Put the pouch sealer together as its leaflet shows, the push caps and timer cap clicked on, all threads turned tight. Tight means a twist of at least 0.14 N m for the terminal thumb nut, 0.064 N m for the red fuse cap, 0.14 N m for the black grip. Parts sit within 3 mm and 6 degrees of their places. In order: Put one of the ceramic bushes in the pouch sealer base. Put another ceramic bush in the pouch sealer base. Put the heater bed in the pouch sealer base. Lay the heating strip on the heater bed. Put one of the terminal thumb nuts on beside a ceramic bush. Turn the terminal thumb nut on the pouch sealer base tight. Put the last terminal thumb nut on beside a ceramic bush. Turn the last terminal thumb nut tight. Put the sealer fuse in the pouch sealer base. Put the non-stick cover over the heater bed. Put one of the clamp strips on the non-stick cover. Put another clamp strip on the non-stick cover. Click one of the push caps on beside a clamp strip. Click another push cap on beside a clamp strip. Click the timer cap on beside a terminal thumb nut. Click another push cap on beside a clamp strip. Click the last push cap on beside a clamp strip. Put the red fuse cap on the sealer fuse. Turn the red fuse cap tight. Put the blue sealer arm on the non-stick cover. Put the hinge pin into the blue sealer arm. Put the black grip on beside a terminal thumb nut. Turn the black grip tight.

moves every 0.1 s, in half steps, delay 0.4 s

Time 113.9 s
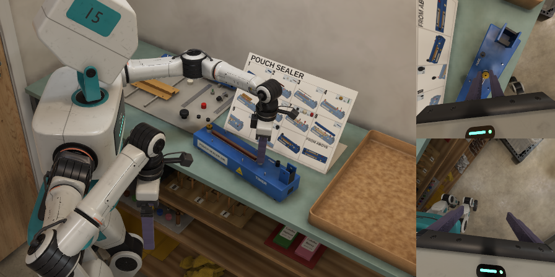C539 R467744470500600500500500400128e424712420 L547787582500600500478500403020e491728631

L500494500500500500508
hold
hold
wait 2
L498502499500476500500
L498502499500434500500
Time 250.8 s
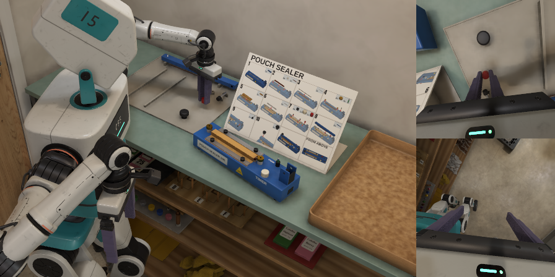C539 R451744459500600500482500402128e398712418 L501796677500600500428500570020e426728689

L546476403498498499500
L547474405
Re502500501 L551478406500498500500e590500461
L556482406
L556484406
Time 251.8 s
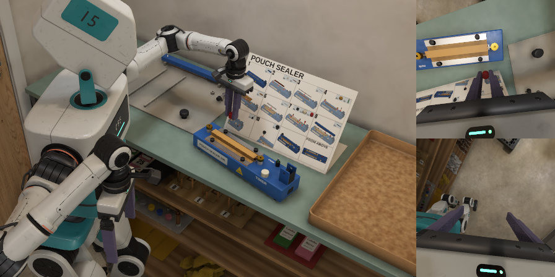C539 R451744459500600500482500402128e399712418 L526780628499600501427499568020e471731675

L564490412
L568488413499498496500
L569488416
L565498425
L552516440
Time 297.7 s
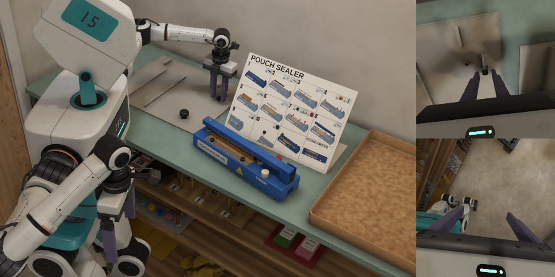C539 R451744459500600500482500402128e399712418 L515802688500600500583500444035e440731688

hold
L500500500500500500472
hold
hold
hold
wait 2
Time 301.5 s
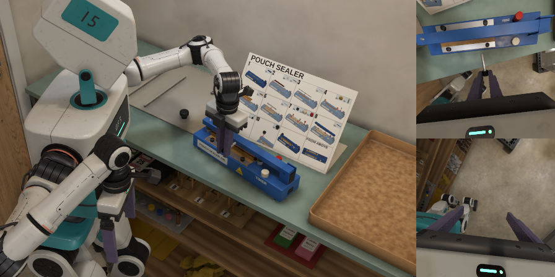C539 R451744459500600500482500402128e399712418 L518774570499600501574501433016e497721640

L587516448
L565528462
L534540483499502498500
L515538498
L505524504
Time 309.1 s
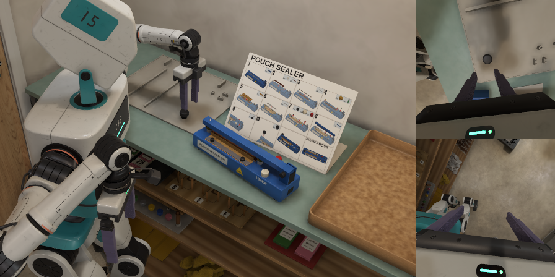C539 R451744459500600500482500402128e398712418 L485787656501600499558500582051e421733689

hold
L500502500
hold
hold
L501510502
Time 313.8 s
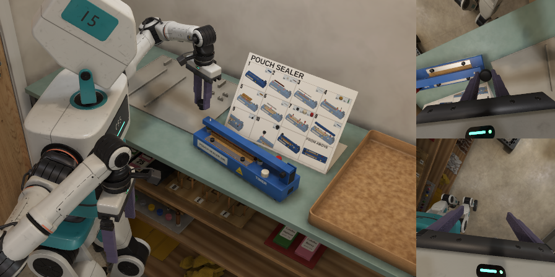C539 R451744459500600500482500402128e398712418 L499768629500600500432500573034e453727684

L513514477500472500500
L505524489499480498500
L501522496499490498500
L500516500500496500500
L500512500
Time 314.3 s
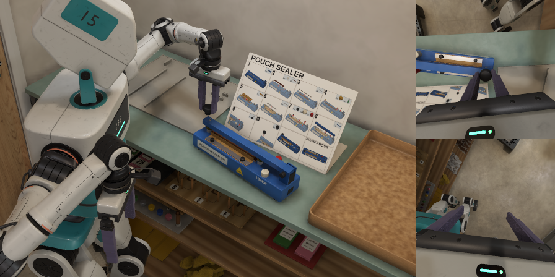C539 R451745459500600500482500402128e398712418 L504767620500600500412499547034e464725679

L500510500
hold
hold
L500500500
hold
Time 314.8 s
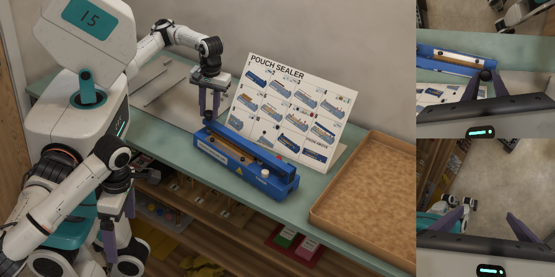C539 R451744459500600500482500402128e398712418 L504772619500600500408500540034e464726679

hold
L503500505
L505502512
L506502514
L505502512
L505502512
L505502512
L502504507
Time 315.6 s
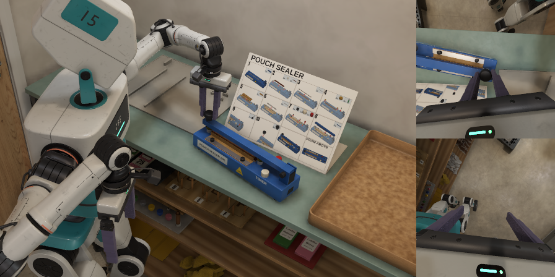C539 R451744459500600500482500402128e398712418 L504773620500600500409500540034e463726679

L501506502
L500510500
L500512500
L500508500
hold
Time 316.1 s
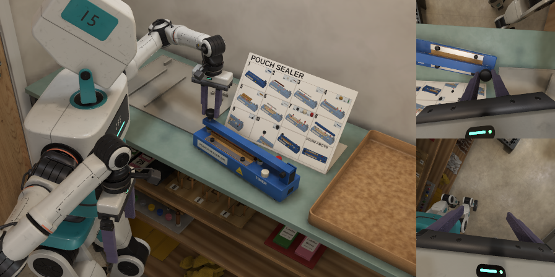C539 R451744459500600500482500402128e398712418 L506774623500600500408500540034e462727680

hold
L500502500500544500500
L500502500500588500500
L500502500500602500500
L500502500500604500500e498498499
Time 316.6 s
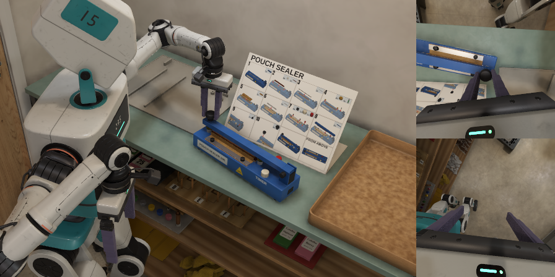C539 R451744459500600500482500402128e398712418 L506776623500600500408500540034e461727680

L500502500500606500500
L500502500500604500500
L500502500500604500500
L500502500500604500500
L500502500500604500500e501498498
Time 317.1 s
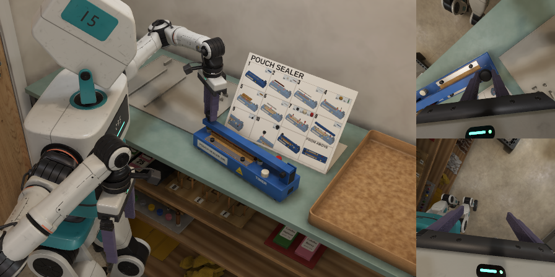C539 R451745459500600500482500402128e398712418 L506776623500600500467500594034e461727680

L500502500500604500500
L500502500500604500500
L500502500500604500500
L501502498500604500500
L501502498500604500500e501496498
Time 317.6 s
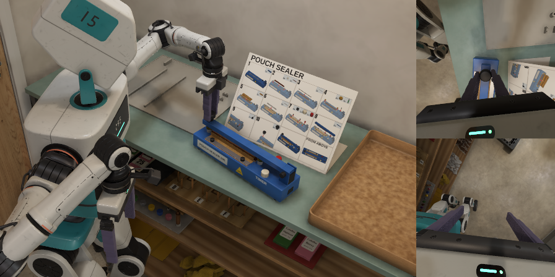C539 R451744459500600500482500402128e398712418 L506776623500600500561500579034e461728680

L500502500500604500500
L500502500500604500500
L500502500500604500500
L500502500500604500500
L500502500500604500500
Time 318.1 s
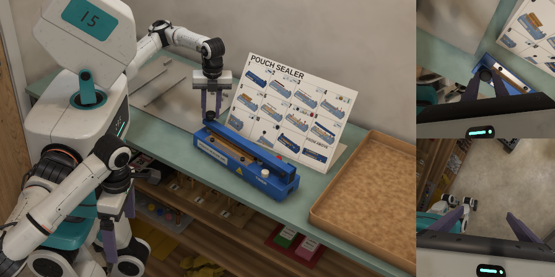C539 R451744459500600500482500402128e398712418 L506776623500600500600500493034e461728680

L500502500500604500500
L500502500500604500500
L500502500500604500500e498496499
L500502500500604500500
L500502500498596499500
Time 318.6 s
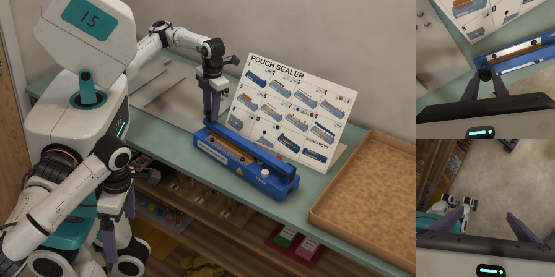C539 R451745459500600500482500402128e398712418 L506776623500600500548500412034e462729680

L500502500500560500500
L500502500500520500500
hold
hold
L500502500500500500511
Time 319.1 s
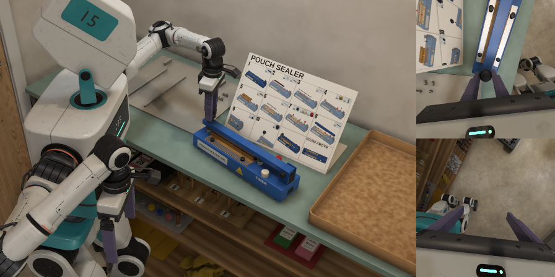C539 R451745459500600500482500402128e398712418 L506776623500600500459500409034e462729680

hold
hold
hold
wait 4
L500500500500474500500
L500500500500432500500
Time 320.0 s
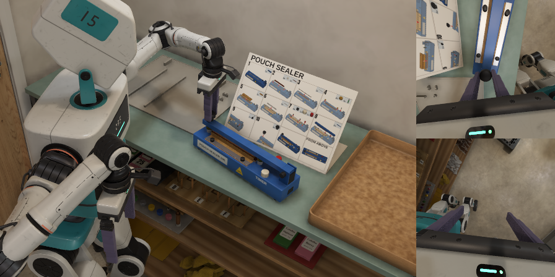C539 R451744459500600500482500402128e398712418 L506776623500600500455500410036e462729680

L500500500500404500500
L500500500500396500500
L500498500500396500500e498494499
L500498500500394500500
L500500500498394499500
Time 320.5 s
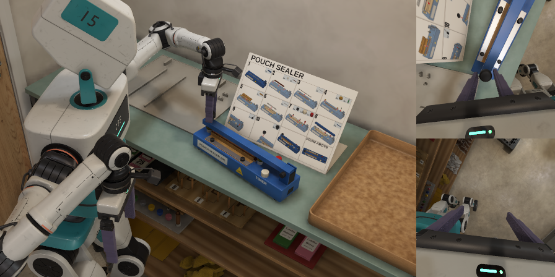C539 R451744459500600500482500402128e398712418 L506776623500600500488500401045e462729680

L500502500498394499500
L500500500500394500500
L500500500500396500500
L500500500500396500500
L500500500500394500500e496490501
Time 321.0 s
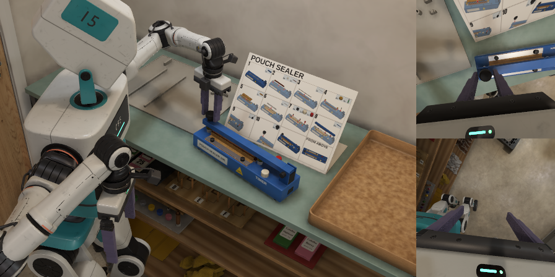C539 R451744459500600500482500402128e398712418 L506776623500600500577500437045e461728680

L500500500500394500500
L500500500500394500500
L500500500500396500500
L500500500500396500500
L500500500500394500500
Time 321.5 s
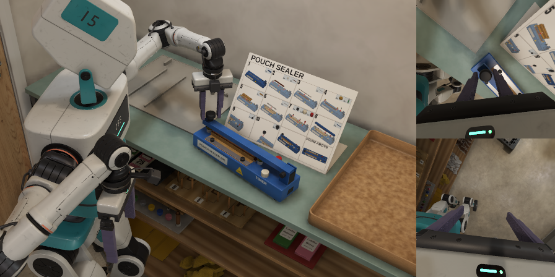C539 R451744459500600500482500402128e398712418 L506776623500600500595500532045e461728680

L500500500500394500500
L500500500500394500500
L500500500500394500500
L500500500500396500500
L500500500500396500500e496492501
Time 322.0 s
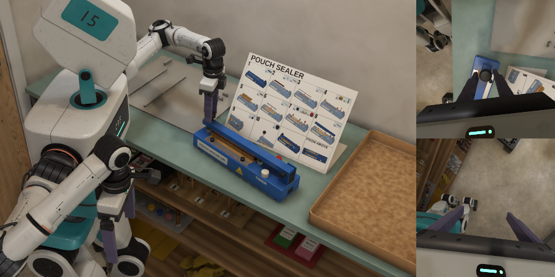C539 R451744459500600500482500402128e398712418 L506776623500600500524500597045e461728680

L500500500500394500500
L500500500500394500500
L500500500500394500500
L500500500500396500500
L500500500500420500500
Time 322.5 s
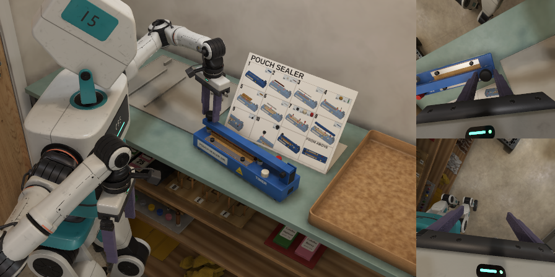C539 R451745459500600500482500402128e398712418 L506776623500600500431500572045e461727680

L500500500500462500500
L500500500500490500500
hold
hold
L500500500500500500484
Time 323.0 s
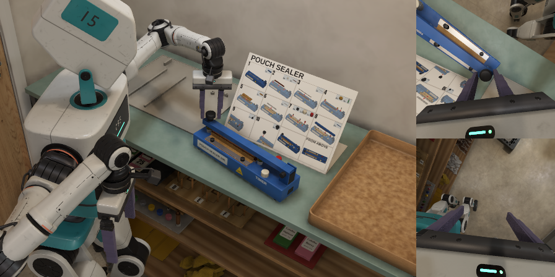C539 R451744459500600500482500402128e398712418 L506776623500600500400500495045e461727681

hold
hold
hold
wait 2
L500500500500526500500
L500500500500568500500
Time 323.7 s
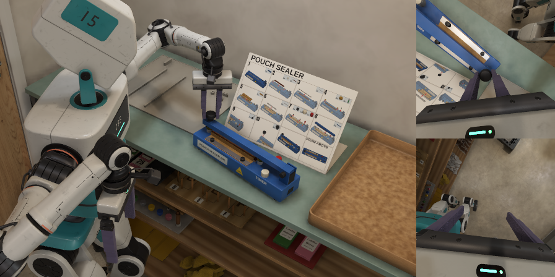C539 R451744459500600500482500402128e398712418 L506776623500600500400500493034e461727681

L500500500500596500500
L500500500500604500500
L500500500500604500500e501496498
L500500500500606500500
L500500500500606500500
L500500500500606500500
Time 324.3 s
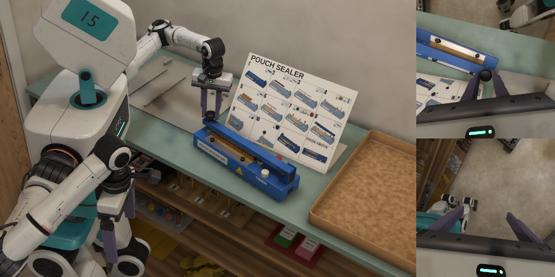C539 R451744459500600500482500402128e398712418 L506776623500600500407500536034e461728681

L500500500500606500500
L500500500501604498500
L500500500501604498500
L500500500500606500500e498494499
L500500500500606500500
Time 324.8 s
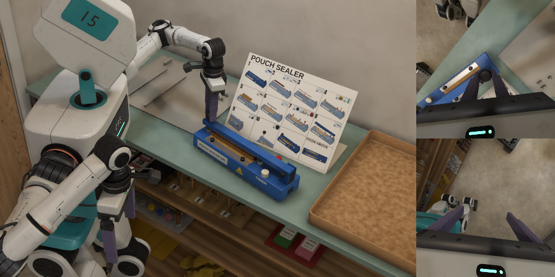C539 R451744459500600500482500402128e398712418 L506776623500600500481500598034e461728680

L500500500500606500500
L500500500500606500500
L500500500500606500500
L500500500500606500500
L500500500500604500500
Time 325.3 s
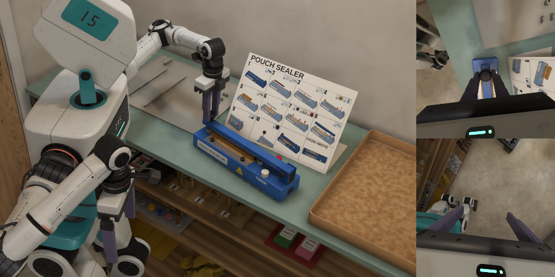C539 R451744459500600500482500402128e398712418 L506776623500600500572500569034e461727681

L500500500500604500500
L500500500500606500500
L500500500500606500500e498496499
L500500500500606500500
L500500500500606500500
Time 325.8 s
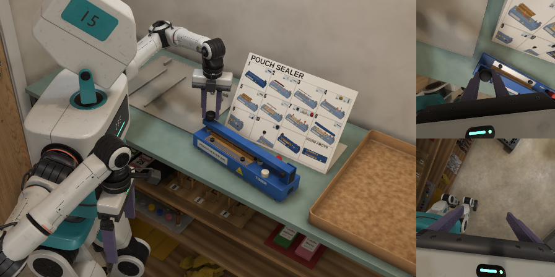C539 R451744459500600500482500402128e398712418 L506776623500600500597500476034e462728680

L500500500500606500500
L500500500500606500500
L500500500500606500500
L500500500500580500500
L500500500500538500500
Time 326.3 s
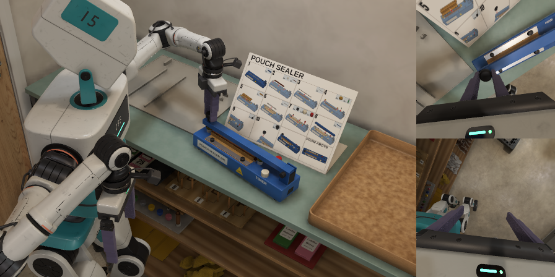C539 R451744459500600500482500402128e398712418 L506776623500600500531500405034e462728680

hold
hold
L500500500500500500511
hold
hold
